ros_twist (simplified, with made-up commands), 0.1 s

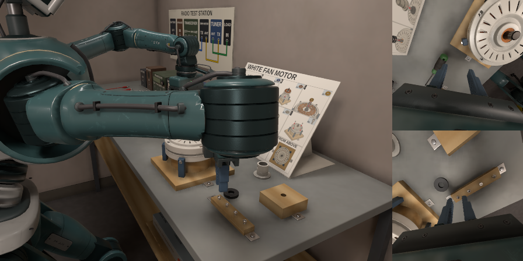R 392 -215 61, 0 0 -100, -34 -94 0, 22. L 456 102 141, 0 2 -100, -94 -34 0, 48. Base. Camera 50 -731 436, 44 82 -36, 88 -47 0

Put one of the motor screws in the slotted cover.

right_twist: {linear: {x: 0.000, y: 0.000, z: 0.000}, angular: {x: 0.00, y: 0.00, z: 0.00}}
right_gripper: {position: 0.022}
left_twist: {linear: {x: 0.061, y: 0.161, z: -0.082}, angular: {x: 0.06, y: 0.06, z: -0.71}}
left_gripper: {position: 0.048}
cmd_vel: {linear: {x: 0.000, y: 0.000}, angular: {z: 0.00}}
